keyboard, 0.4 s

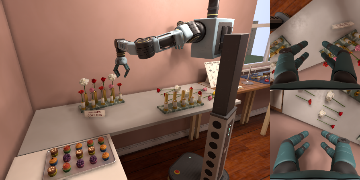R 449 185 1689, 0 100 0, -71 0 -70, 32, tips 19 -24 131, 19 24 131, -19 24 131, -19 -24 131. L -103 307 1130, 0 100 0, -99 0 16, 35, tips 18 25 131, 19 -26 131, -19 -25 131, -19 26 131. Base. Camera 1442, -1 35 94, 100 3 0

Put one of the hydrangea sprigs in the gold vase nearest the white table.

R> r1 s1 L> s1 B 8 -5 1.8
